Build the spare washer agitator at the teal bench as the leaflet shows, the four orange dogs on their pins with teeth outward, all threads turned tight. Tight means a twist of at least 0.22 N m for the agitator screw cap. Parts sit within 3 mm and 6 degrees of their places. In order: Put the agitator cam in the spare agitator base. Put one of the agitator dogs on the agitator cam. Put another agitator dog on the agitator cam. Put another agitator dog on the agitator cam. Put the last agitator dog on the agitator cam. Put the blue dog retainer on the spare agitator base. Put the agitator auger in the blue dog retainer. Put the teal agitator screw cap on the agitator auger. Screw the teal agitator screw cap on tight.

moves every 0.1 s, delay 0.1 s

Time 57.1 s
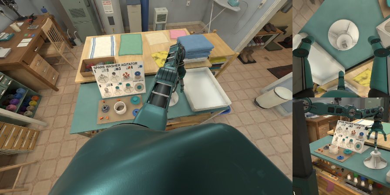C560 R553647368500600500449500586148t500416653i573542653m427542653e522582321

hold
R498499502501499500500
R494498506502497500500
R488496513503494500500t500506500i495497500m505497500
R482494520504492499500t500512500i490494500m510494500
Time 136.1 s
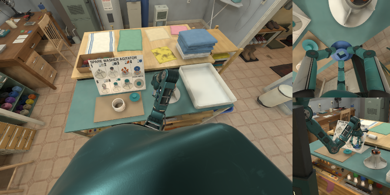C560 R522645348500600499547499411035t500475652i523513652m477513652e512631287

R546491544501506499500
R544494538501505499500
R539496531501504499500
R532500522501503499500
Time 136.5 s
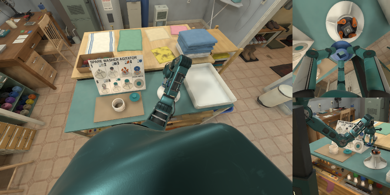C560 R541641366500600499539499408035t500475652i523513652m477513652e523618300

R523504515501502499500
R513510508
R504515503
R500516501
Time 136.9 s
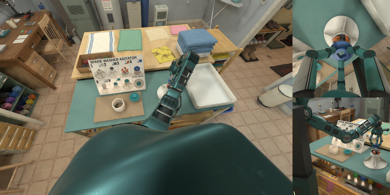C560 R551642372500600499536499407035t500475652i523513652m477513652e528610304

R499513500
R500507500
hold
hold
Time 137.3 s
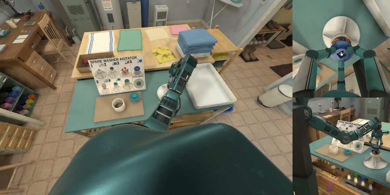C560 R551648373500600499536499407035t500475652i523513652m477513652e527612302

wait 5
R499500500
R499501500
hold
R500502499
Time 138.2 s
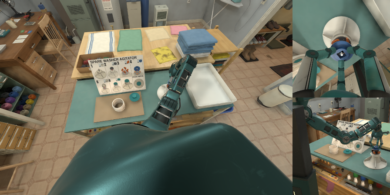C560 R551648373500600500536499407035t500475652i523513652m477513652e527613303

R500504499
R500506500
R500506500
R500506500
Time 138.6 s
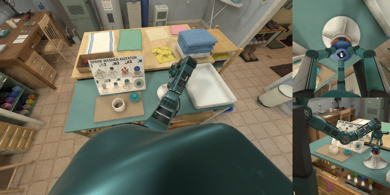C560 R551649373500600500536499407035t500475652i523513652m477513652e527613302

R500506500
R500506500
R500504500t500503499i495497498m504497498
Rt500499500i499500500m501500500
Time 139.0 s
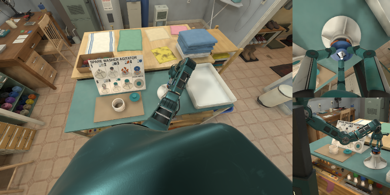C560 R551652373500600500536499407035t500475652i523513652m477513652e527614302

Ri501500500m499500500
Rt500498500i501501500m499501500
Rt500498500i502501500m498501500
Rt500497500i502501500m498501500
